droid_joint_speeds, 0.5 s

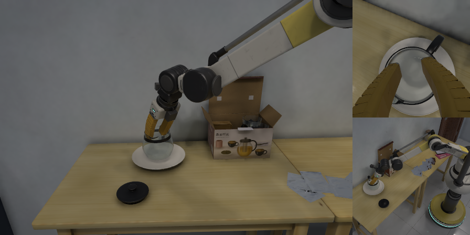R joints -49 67 123 -7 61 -166, 614 634 100, 40 30 -87, 60 -80 0, 38. Torso joints 91. Camera -179 553 475, 93 0 -36, -1 -100 -3

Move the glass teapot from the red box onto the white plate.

[0.00, 0.03, 0.03, 0.00, 0.00, 0.00, 0.61, 0.000]
